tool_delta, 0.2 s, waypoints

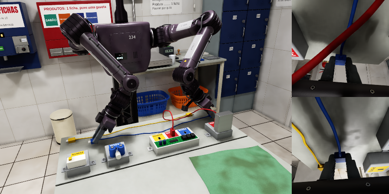R -241 487 727, -57 80 -18, 30 0 -95, 21. L 308 486 903, 57 80 18, -30 0 95, 21. Base. Camera 520, -2 39 92, 100 5 0

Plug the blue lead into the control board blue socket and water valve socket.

R489500480499520499479 L493501478500520501479 B500500500
